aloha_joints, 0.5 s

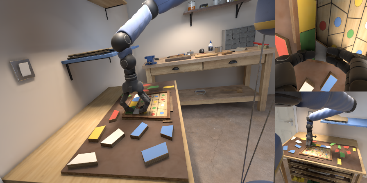R joints 78 45 -107 101 -67 -13 -18, 699 -280 40, 1 0 -100, -95 30 -1, 30, tips 0 -27 158, 15 25 160, -15 25 160. Torso joints 903. Base. Camera 718 419 388, -6 -94 -32, -98 11 -16
[1.368, 0.782, -1.866, 1.759, -1.163, -0.235, -0.308, 0.20, 0.000, -0.027, 0.158, 0.015, 0.025, 0.160, -0.015, 0.025, 0.160, 0.903, 0.000, 0.000, 0.000]

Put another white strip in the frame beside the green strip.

[1.369, 0.782, -1.865, 1.759, -1.165, -0.233, -0.308, 0.26, 0.000, -0.033, 0.159, 0.015, 0.028, 0.160, -0.015, 0.028, 0.160, 0.903, 0.000, 0.000, 0.000]
